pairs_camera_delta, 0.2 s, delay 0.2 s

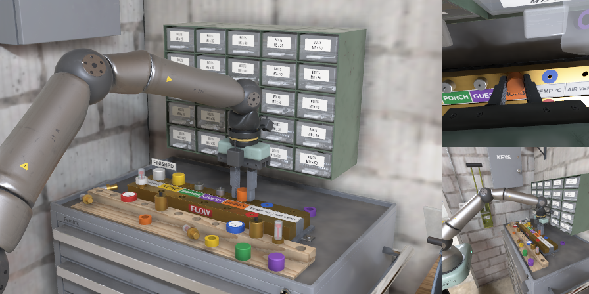R 51 106 1240, 0 96 29, 82 16 -54, 29. Camera 493, 0 -96 -28

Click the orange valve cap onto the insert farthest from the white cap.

position x=+0 y=+22 z=+5 rotation rx=-0.1 ry=+0.1 rz=+0.0 grip=-6
